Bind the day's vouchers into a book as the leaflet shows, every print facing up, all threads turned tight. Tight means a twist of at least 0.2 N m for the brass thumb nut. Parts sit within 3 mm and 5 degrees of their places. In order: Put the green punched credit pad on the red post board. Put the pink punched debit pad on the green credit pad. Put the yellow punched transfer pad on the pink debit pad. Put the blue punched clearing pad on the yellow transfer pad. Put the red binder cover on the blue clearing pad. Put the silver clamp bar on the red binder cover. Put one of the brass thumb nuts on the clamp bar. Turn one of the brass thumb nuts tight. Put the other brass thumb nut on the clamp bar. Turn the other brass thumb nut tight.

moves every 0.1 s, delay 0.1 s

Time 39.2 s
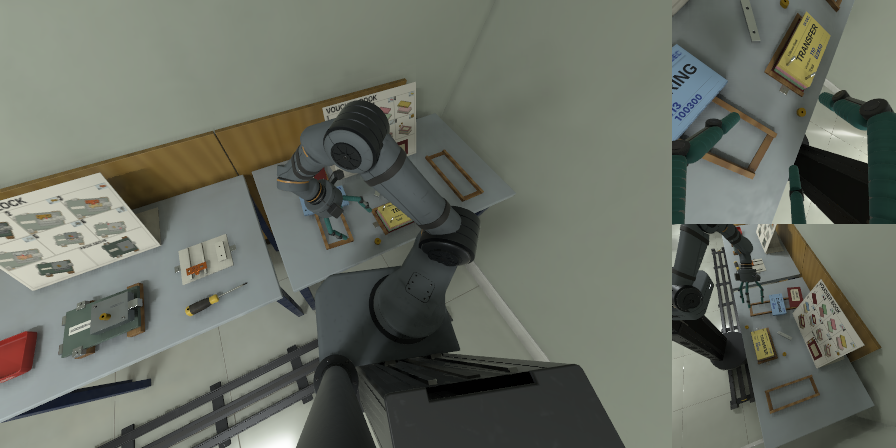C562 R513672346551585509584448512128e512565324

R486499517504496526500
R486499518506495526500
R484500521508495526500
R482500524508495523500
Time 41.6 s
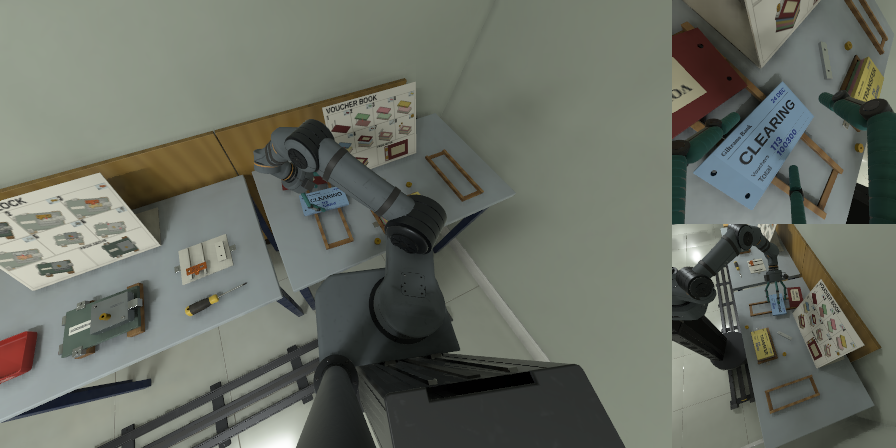C562 R490688383557580518577440524128e487592345

R500509500
R500503500
hold
hold
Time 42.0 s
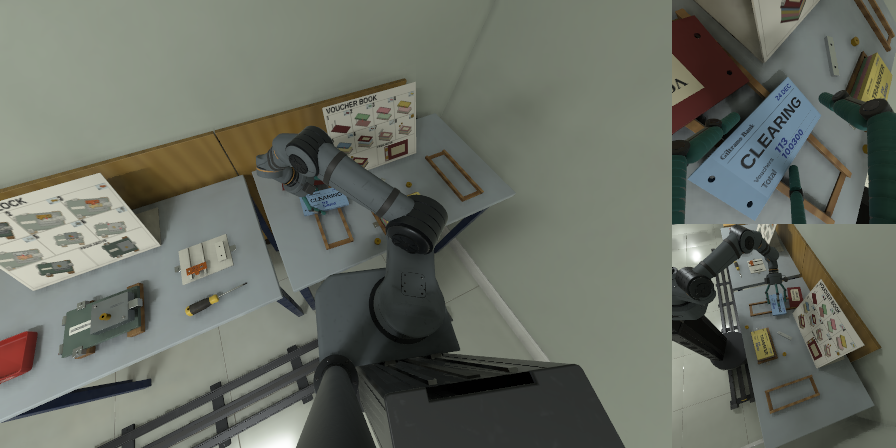C562 R490693383557580518577441524128e486595346

R501500500500500500478
hold
R502500501
hold
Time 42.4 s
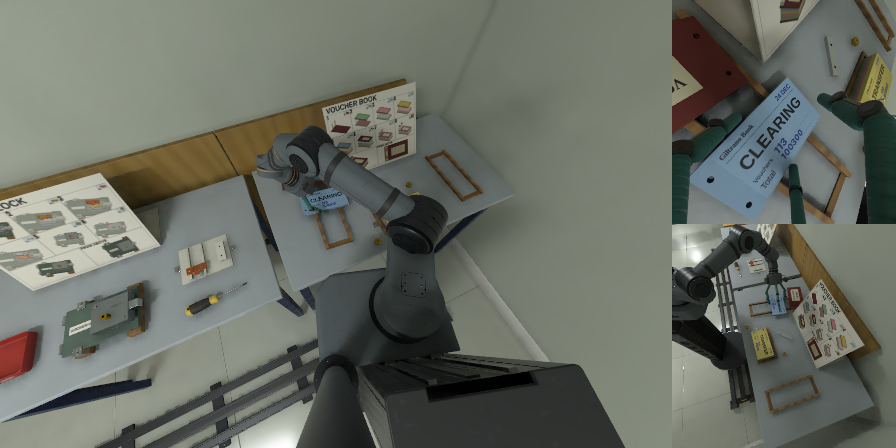C562 R490693383556580518577441524121e486595346

R502500501
R502499500
R502499500
R501495500
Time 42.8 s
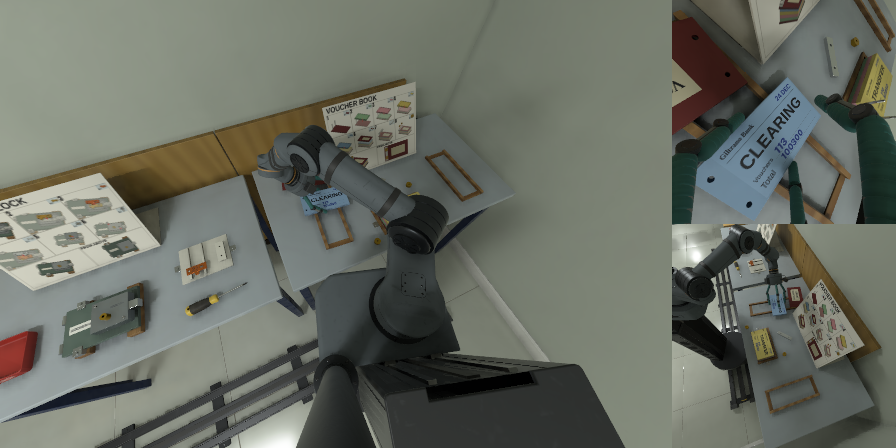C562 R491693383556581519577441524116e487595346

R500483501
R501470500
R508462499
R516460499500499499500
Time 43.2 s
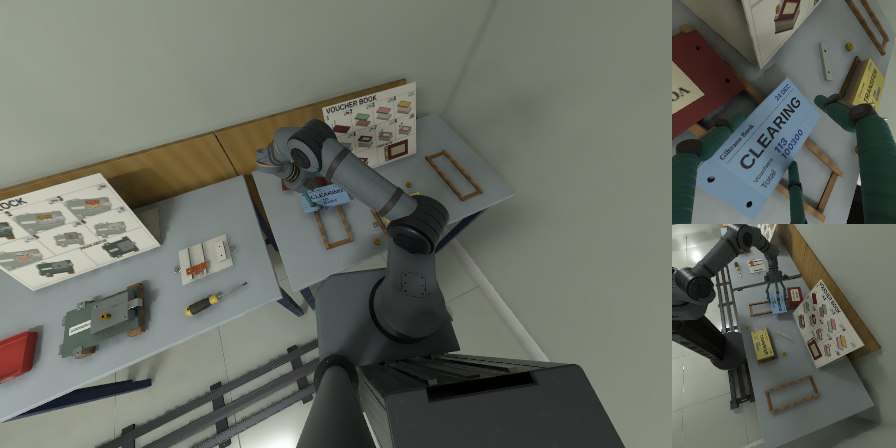C562 R491686383556581519577441524116e489589345

R530471498
R543484497499499499500e534478495
R549491497499498499500e538484494
R550492497
